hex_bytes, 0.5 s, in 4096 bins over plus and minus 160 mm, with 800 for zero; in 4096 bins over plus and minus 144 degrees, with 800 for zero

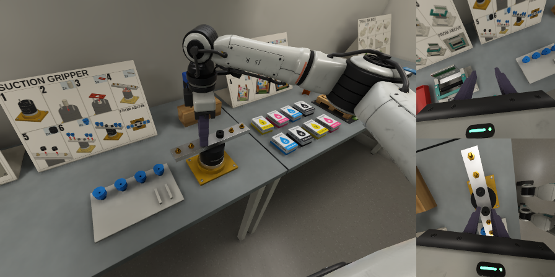R -14 373 395, 0 100 0, 12 0 -99, 31. L -513 310 144, -13 84 53, 97 0 24, 55. Base. Camera 521, 0 69 72, 100 0 0

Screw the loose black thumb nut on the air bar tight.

7F78107FF7FE7F954FC2F800800800800800800926800800800
